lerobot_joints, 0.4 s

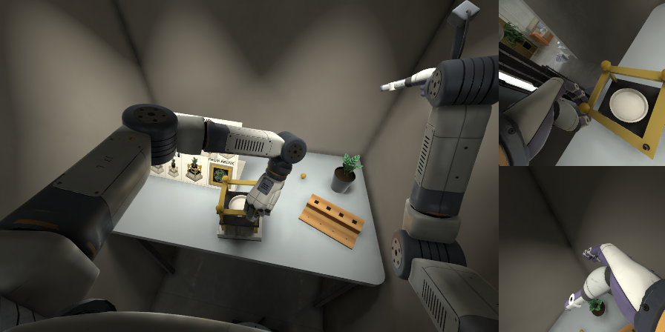R joints 47 13 -6 109 -5 -95 84, 678 -271 1320, 74 34 -57, 42 -91 0, 96, tips 15 -12 123, 21 106 124, 4 106 125, -13 107 122, -28 104 102. L joints 81 10 -105 78 108 -101 -140, 444 52 1008, 1 0 -100, 88 -48 0, 27, tips 15 -26 124, 24 -68 125, 6 -68 126, -10 -43 56, -22 -42 51. Torso joints 859. Base. Camera 127 14 1568, 65 13 -75, 19 -98 0
{"right_j1.pos": 46.5, "right_j2.pos": 12.6, "right_j3.pos": -6.1, "right_j4.pos": 108.9, "right_j5.pos": -5.1, "right_j6.pos": -94.8, "right_j7.pos": 84.2, "right_grip.pos": 100, "right_thumb_x.pos": 15.0, "right_thumb_y.pos": -12.1, "right_thumb_z.pos": 123.1, "right_index_x.pos": 21.1, "right_index_y.pos": 105.7, "right_index_z.pos": 124.2, "right_middle_x.pos": 4.0, "right_middle_y.pos": 106.3, "right_middle_z.pos": 125.3, "right_ring_x.pos": -12.5, "right_ring_y.pos": 106.7, "right_ring_z.pos": 121.6, "right_little_x.pos": -28.1, "right_little_y.pos": 104.4, "right_little_z.pos": 102.2, "left_j1.pos": 81.2, "left_j2.pos": 10.4, "left_j3.pos": -104.8, "left_j4.pos": 78.0, "left_j5.pos": 108.2, "left_j6.pos": -100.7, "left_j7.pos": -140.3, "left_grip.pos": 28, "left_thumb_x.pos": 14.5, "left_thumb_y.pos": -26.0, "left_thumb_z.pos": 124.3, "left_index_x.pos": 23.9, "left_index_y.pos": -68.1, "left_index_z.pos": 125.2, "left_middle_x.pos": 6.0, "left_middle_y.pos": -68.1, "left_middle_z.pos": 125.6, "left_ring_x.pos": -9.8, "left_ring_y.pos": -42.9, "left_ring_z.pos": 55.7, "left_little_x.pos": -22.3, "left_little_y.pos": -41.8, "left_little_z.pos": 50.7, "t1.pos": 858.8, "forward.pos": 0.0, "left.pos": 0.0, "turn_left.pos": 0.0}

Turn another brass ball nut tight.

{"right_j1.pos": 46.5, "right_j2.pos": 12.5, "right_j3.pos": -6.1, "right_j4.pos": 108.9, "right_j5.pos": -5.2, "right_j6.pos": -94.7, "right_j7.pos": 84.3, "right_grip.pos": 100, "right_thumb_x.pos": 14.9, "right_thumb_y.pos": -12.0, "right_thumb_z.pos": 123.1, "right_index_x.pos": 21.1, "right_index_y.pos": 105.6, "right_index_z.pos": 124.3, "right_middle_x.pos": 3.9, "right_middle_y.pos": 106.3, "right_middle_z.pos": 125.3, "right_ring_x.pos": -12.6, "right_ring_y.pos": 106.7, "right_ring_z.pos": 121.6, "right_little_x.pos": -28.2, "right_little_y.pos": 104.3, "right_little_z.pos": 102.2, "left_j1.pos": 77.9, "left_j2.pos": 23.4, "left_j3.pos": -99.1, "left_j4.pos": 82.9, "left_j5.pos": 117.3, "left_j6.pos": -81.1, "left_j7.pos": -103.3, "left_grip.pos": 30, "left_thumb_x.pos": 14.4, "left_thumb_y.pos": -24.8, "left_thumb_z.pos": 124.3, "left_index_x.pos": 23.9, "left_index_y.pos": -68.7, "left_index_z.pos": 125.3, "left_middle_x.pos": 6.0, "left_middle_y.pos": -68.7, "left_middle_z.pos": 125.4, "left_ring_x.pos": -9.8, "left_ring_y.pos": -40.9, "left_ring_z.pos": 62.5, "left_little_x.pos": -21.1, "left_little_y.pos": -39.1, "left_little_z.pos": 57.5, "t1.pos": 859.5, "forward.pos": -0.1, "left.pos": 0.0, "turn_left.pos": 0.0}
